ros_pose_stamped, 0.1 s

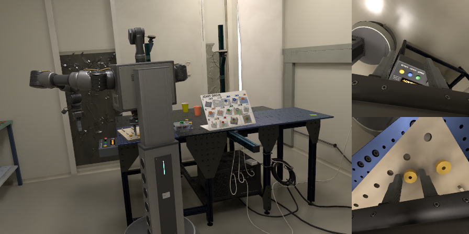R 401 -52 35, -1 -1 -100, 53 85 -1, 35. L 407 363 148, -1 -1 -100, 100 0 -1, 60. Base. Camera -1589 568 574, 89 -42 -20, -44 -90 -7
right_pose: {position: {x: 0.4013, y: -0.0519, z: 0.0347}, orientation: {x: -0.276, y: -0.961, z: 0.004, w: 0.002}}
right_gripper: {position: 0.0355}
left_pose: {position: {x: 0.4068, y: 0.3635, z: 0.1476}, orientation: {x: 0.707, y: 0.708, z: -0.009, w: 0.001}}
left_gripper: {position: 0.0596}
base: {forward: 0.0000, left: 0.0000, turn_left: 0.000}

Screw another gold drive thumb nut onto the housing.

right_pose: {position: {x: 0.4006, y: -0.0522, z: 0.0315}, orientation: {x: -0.276, y: -0.961, z: 0.003, w: 0.001}}
left_pose: {position: {x: 0.4066, y: 0.3636, z: 0.1477}, orientation: {x: 0.707, y: 0.708, z: -0.008, w: 0.001}}
